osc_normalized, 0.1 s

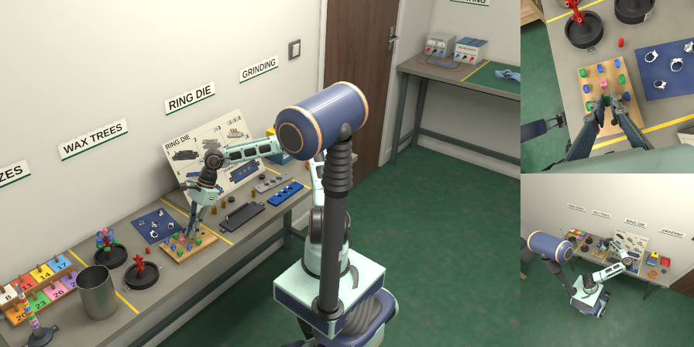R 519 142 55, 3 46 -89, 100 -6 1, 13. Base. Camera -562 857 1135, 59 -59 -55, -72 -69 -3

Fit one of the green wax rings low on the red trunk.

[-0.001, 0.031, 0.064, 0.035, 0.000, 0.007, 0.82, 0.000, 0.000, 0.000]
